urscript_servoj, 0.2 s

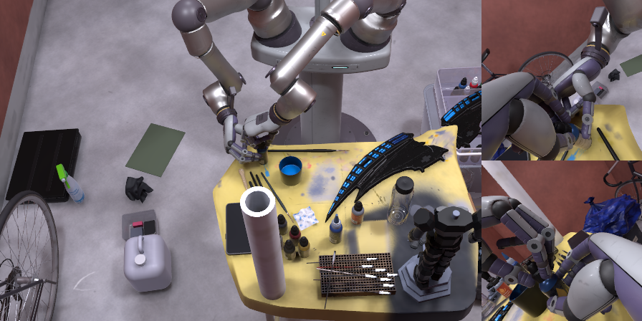R joints 11 52 134 -39 -74 57, 548 -123 49, 31 92 -25, 95 -30 5, 23, tips 17 30 137, 24 70 138, 5 69 138, -11 28 71. L joints -30 56 68 17 45 -66, 544 -114 93, 1 1 -100, -11 99 0, 15, tips 17 -35 136, 24 -65 137, 6 -68 138, -11 -28 70. Camera 1478 159 1423, -53 -20 -82, -19 98 -11
servoj([0.1887, 0.9026, 2.3328, -0.6822, -1.2879, 1.0030]) # right
rq_move(199) # right
set_thumb([0.017, 0.030, 0.137]) # right
set_index([0.024, 0.070, 0.138]) # right
set_middle([0.005, 0.069, 0.138]) # right
set_ring([-0.011, 0.028, 0.071]) # right
servoj([-0.5238, 0.9808, 1.1885, 0.2979, 0.7807, -1.1501]) # left
rq_move(219) # left
set_thumb([0.017, -0.035, 0.136]) # left
set_index([0.024, -0.065, 0.137]) # left
set_middle([0.006, -0.068, 0.138]) # left
set_ring([-0.011, -0.028, 0.070]) # left

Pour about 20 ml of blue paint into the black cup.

servoj([0.1898, 0.9041, 2.3310, -0.6840, -1.2870, 1.0029]) # right
rq_move(234) # right
set_thumb([0.019, 0.069, 0.122]) # right
set_index([0.022, 0.047, 0.130]) # right
set_middle([0.005, 0.050, 0.128]) # right
set_ring([-0.011, 0.028, 0.070]) # right
servoj([-0.4988, 1.1060, 0.8970, 0.3301, 1.1426, -1.4230]) # left
rq_move(254) # left
set_thumb([0.016, -0.049, 0.132]) # left
set_index([0.024, -0.060, 0.135]) # left
set_middle([0.005, -0.059, 0.134]) # left
set_ring([-0.011, -0.028, 0.071]) # left
